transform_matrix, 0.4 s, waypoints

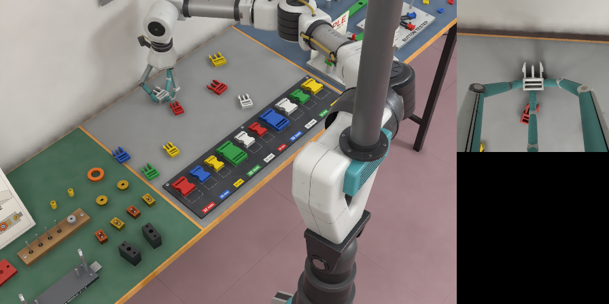R 702 -200 13, 7 0 -100, -55 -83 -4, 28, tips 0 -27 199, 25 14 200, -5 3 199. Camera -310 765 1362, 41 -51 -76, -79 -61 -1
matrix: 0.831 -0.551 0.067 0.702 -0.553 -0.833 0.001 -0.200 0.056 -0.038 -0.998 0.013; gripper: 0.028; thumb: 0.000 -0.027 0.199; index: 0.025 0.014 0.200; middle: -0.005 0.003 0.199

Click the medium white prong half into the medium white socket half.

matrix: 0.826 -0.558 0.073 0.662 -0.560 -0.829 -0.004 -0.217 0.063 -0.037 -0.997 0.048; gripper: 0.013; thumb: 0.000 -0.019 0.198; index: 0.016 0.003 0.197; middle: -0.006 0.003 0.199
